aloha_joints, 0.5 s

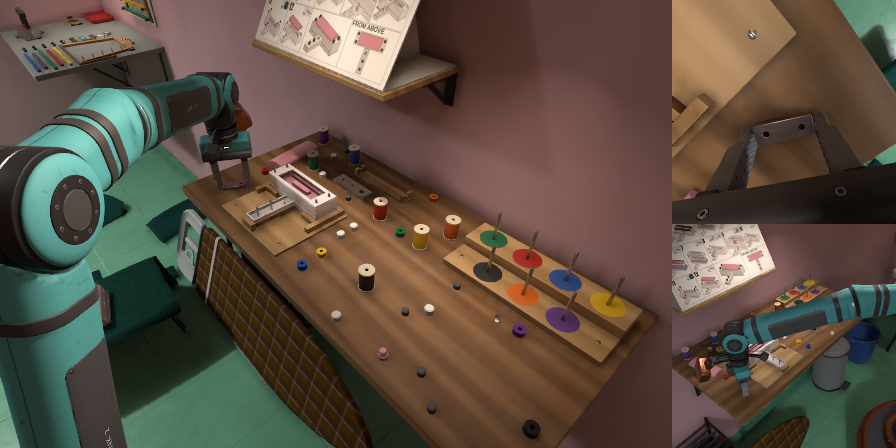R joints -42 14 91 0 75 -15, 603 494 16, -1 0 -100, -85 53 0, 56. Camera 214 -334 588, 51 59 -63, 74 -67 -3
[-0.738, 0.250, 1.589, 0.001, 1.305, -0.269, 0.51]

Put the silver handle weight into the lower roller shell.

[-0.674, 0.155, 1.631, 0.002, 1.353, -0.547, 0.43]
